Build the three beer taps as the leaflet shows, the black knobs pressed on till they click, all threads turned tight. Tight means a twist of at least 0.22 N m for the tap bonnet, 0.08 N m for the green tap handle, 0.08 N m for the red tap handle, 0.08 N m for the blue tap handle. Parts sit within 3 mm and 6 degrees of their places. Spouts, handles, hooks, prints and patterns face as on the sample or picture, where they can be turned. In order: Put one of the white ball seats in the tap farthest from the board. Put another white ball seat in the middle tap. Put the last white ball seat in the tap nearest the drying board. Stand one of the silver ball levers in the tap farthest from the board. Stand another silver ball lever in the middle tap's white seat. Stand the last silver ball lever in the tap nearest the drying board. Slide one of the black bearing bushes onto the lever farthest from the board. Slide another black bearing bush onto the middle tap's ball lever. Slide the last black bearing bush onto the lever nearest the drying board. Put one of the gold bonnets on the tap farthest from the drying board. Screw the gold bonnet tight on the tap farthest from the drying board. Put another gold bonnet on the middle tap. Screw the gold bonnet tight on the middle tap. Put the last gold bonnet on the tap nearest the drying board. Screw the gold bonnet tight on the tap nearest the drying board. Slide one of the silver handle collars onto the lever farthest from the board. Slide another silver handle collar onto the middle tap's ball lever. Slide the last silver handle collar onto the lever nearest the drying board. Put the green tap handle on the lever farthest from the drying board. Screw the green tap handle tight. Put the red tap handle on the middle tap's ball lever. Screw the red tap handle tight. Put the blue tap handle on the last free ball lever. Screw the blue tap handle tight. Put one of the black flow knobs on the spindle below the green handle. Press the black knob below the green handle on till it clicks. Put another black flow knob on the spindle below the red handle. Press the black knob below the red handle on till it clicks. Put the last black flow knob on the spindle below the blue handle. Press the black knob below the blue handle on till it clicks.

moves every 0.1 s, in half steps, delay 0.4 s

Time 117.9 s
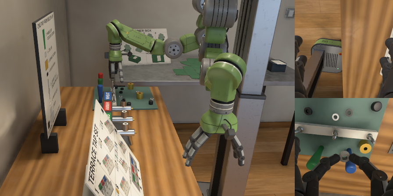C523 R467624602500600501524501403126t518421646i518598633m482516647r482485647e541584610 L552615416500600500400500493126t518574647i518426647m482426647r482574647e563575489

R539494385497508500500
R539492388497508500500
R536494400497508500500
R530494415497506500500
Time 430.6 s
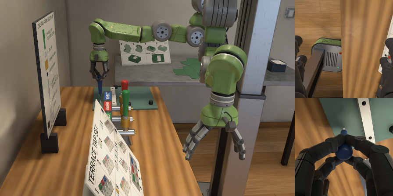C523 R445624603500600500599500484000t519496646i518506646m482506646r482494647e522561609 L552610416500600500400500493126t518574647i518426647m482426647r482574647e563573488

R534456476500492500500e527502492
R557450460500488500500e543504487
R578452444500482500500e556514484
R588460433499470498500
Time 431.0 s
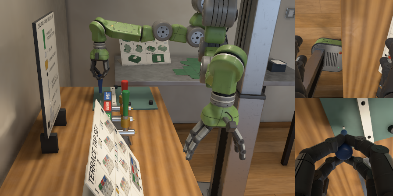C523 R447620602499600499599500486000t519496646i518506646m482506646r482494647e524561609 L552610416500600500400500493126t518574647i518426647m482426647r482574647e563573488

R584464429500452497500
R571466431500434497500
R554472437500420497500
R541476445499414498500
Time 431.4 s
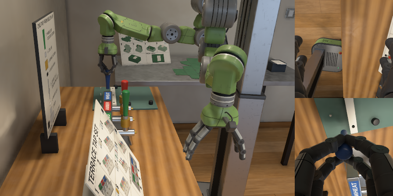C523 R462610590499600499600501501000t519496646i518506646m482506646r482494647e536563606 L552610416500600500400500493126t518574647i518426647m482426647r482574647e563573488

R532478450499412498500
R528480455499414498500
R523480459500414500500
R522480460500412500500
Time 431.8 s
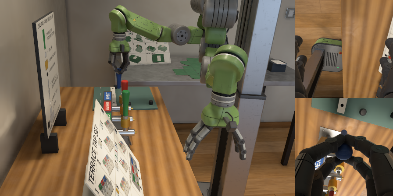C523 R474604576499600500584501555000t519496646i518506646m482506646r482494647e543564602 L552610416500600500400500493126t518574647i518426647m482426647r482574647e563573488

R517482461499412498500
R516482462499414498500
R513482464500414500500
R513484464500412500500
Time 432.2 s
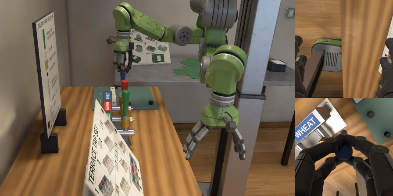C523 R479600566500600500532500595000t519496646i518506646m482506646r482494647e544563599 L552610416500600500400500493126t518574647i518426647m482426647r482574647e563573488

R513484464497414500500
R510486471497424500500
R507488479500444500500
R504494489500468500500
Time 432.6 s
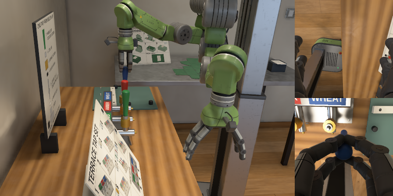C523 R482596556501600500460500591000t519496646i518506646m482506646r482494647e543560595 L552610416500600500400500493126t518574647i518426647m482426647r482574647e563573488

hold
hold
hold
R496500495498500501500
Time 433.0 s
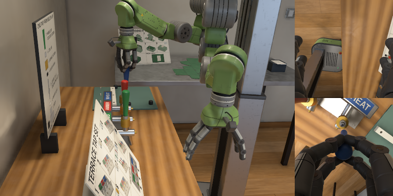C523 R482594552501600500431500572000t519496646i518506646m482506646r482494647e542558592 L552610416500600500400500493126t518574647i518426647m482426647r482574647e563573488

R490502487498498501500
R490506487e491494492
R494510492
R499508498
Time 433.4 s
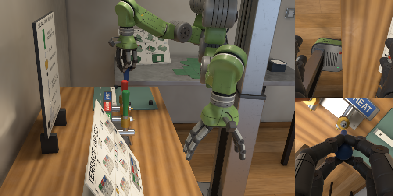C523 R482594551501600500430501571000t519496646i518506646m482506646r482494647e541559592 L552610416500600500400500493126t518574647i518426647m482426647r482574647e563573488

R501504502
R502502503
R502502503
R502504503
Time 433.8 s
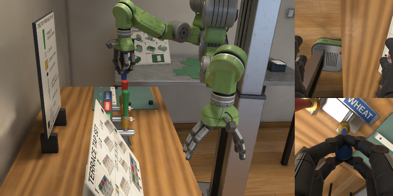C523 R480596549501600500429501571000t519496646i518506646m482506646r482494647e540558591 L552610416500600500400500493126t518574647i518426647m482426647r482574647e563573488

R501504502
R501508502
R502508503
R502506503
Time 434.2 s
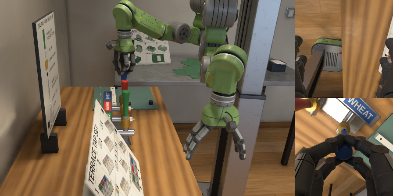C523 R480597549500600499429501571000t519496646i518506646m482506646r482494647e540559591 L552610416500600500400500493126t518574647i518426647m482426647r482574647e563573488

Rm500476486
R504504502
hold
hold
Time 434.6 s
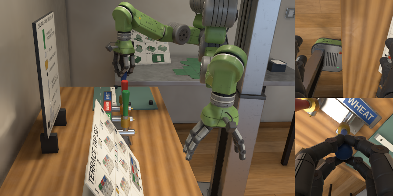C523 R480599549500600499429500571000t520496646i518506646m482505646r482494647e540560591 L552610416500600500400500493126t518574647i518426647m482426647r482574647e563573488

R502504503502546499500
R502504503502592499500
R504504502500608500500
R504504502500610500500e499510498
R502504503500612500500e500502497
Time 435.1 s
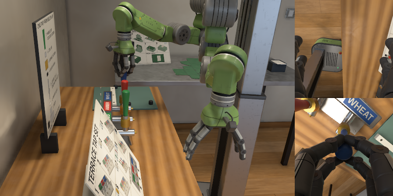C523 R480599549500600500440500580000t520496646i518506646m482505646r482494647e540561591 L552610416500600500400500493126t518574647i518426647m482426647r482574647e563573488

R502504503500612500500e500502497
R502504503500612500500e499502498
R502504503500612500500e499500498
R502502503500610500500e499500498
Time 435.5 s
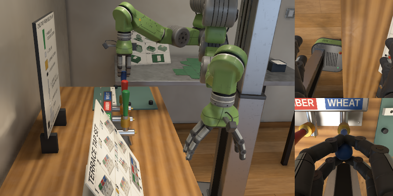C523 R480599549500600500518500598000t520496646i518506646m482505646r482494647e539563590 L552610416500600500400500493126t518574647i518426647m482426647r482574647e563573488

R502502503502610499500e498504497
R502502503500612500500e498504497
R502502503500612500500e499502498
R502502503500612500500e499500498
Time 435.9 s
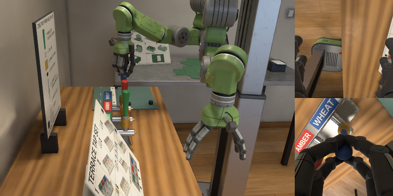C523 R480599549500600500579501561000t520496646i518506646m482505646r482494647e539563590 L552610416500600500400500493126t518574647i518426647m482426647r482574647e563573488

R502502503500612500500e499500498
R502502503500610500500e499500498
R502502503500610500500e499500498
R502502503500610500500e499500498
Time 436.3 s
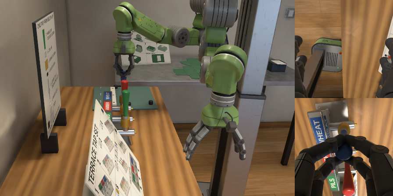C523 R480599549500600500596500472000t520496646i518506646m482505646r482494647e539564590 L552610416500600500400500493126t518574647i518426647m482426647r482574647e563573488

R502502503500610500500e499500498
R502502503500610500500e499500498
R502502503500610500500e499500498
R502502503499610498500e499500498
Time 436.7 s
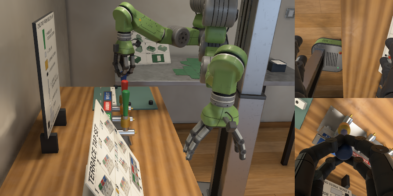C523 R480599549499600500552500415000t520496646i518506646m482505646r482494647e539563590 L552610416500600500400500493126t518574647i518426647m482426647r482574647e563573488

R502502503500610500500e500500500
R502502503500610500500e502500499
R504502502500610500500e500502500
R502502503500610500500e499502498
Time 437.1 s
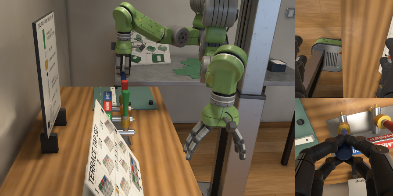C523 R480599549500600500472500404000t520496646i518506646m482505646r482494647e539563590 L552610416500600500400500493126t518574647i518426647m482426647r482574647e563573488

R502502503500610500500e500504500
R502502503500612500500
R502502503500604500500
R502502503500564500500
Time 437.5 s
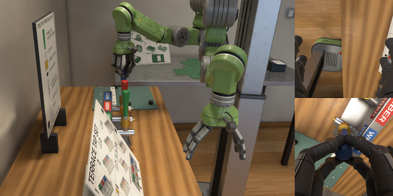C523 R480599549500600500410500456000t520496646i518506646m482505646r482494647e539563590 L552610416500600500400500493126t518574647i518426647m482426647r482574647e563573488

hold
hold
R503502500500500500500
hold
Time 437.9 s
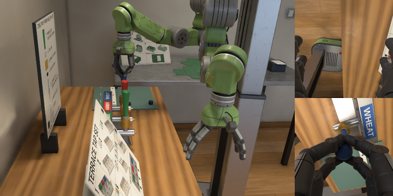C523 R480599549500600500405500531000t520496646i518506646m482505646r482494647e539564590 L552610416500600500400500493126t518574647i518426647m482426647r482574647e563573488

R502502503
Rt499516491r500527484
Rt499509494i500482490m500484491r500518489
R504502502500498500500t499497499i500498497m500500498r500502497
Rt499488501i500510500m500511501r500490500
R502502503500498500500t499487501i500512500m500513501r500488500
